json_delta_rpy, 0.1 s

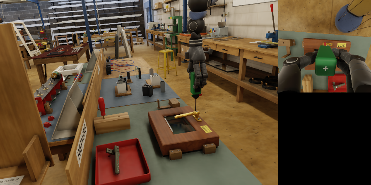R 567 -329 187, -2 1 -100, -36 93 2, 35, tips 0 -28 176, 15 30 178, -15 29 178. Base. Camera 615 600 494, 23 -91 -35, -97 -22 -9

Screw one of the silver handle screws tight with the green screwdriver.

{"arm": {"grip": 0.13}}
